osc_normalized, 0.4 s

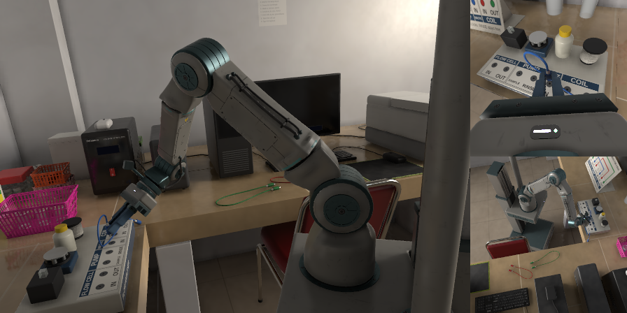R 624 5 93, 49 68 -54, 81 -59 0, 12. Base. Camera 69 629 486, 29 -91 -29, -96 -28 -8

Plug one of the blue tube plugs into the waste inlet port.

[0.001, -0.005, -0.087, 0.002, 0.000, -0.016, 1.00, 0.000, 0.000, 0.000]
